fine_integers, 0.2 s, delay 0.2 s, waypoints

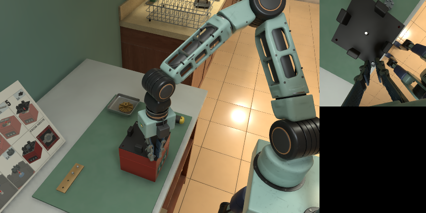R 405 66 164, 0 0 -100, -65 -76 0, 16. Base. Camera 223 575 855, 24 -70 -67, -93 -36 5
40536,6598,16351,-29433,10962,7,1564,0,0,0

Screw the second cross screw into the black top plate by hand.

40510,6648,16282,-31185,-3768,0,1565,-30,-3,-1
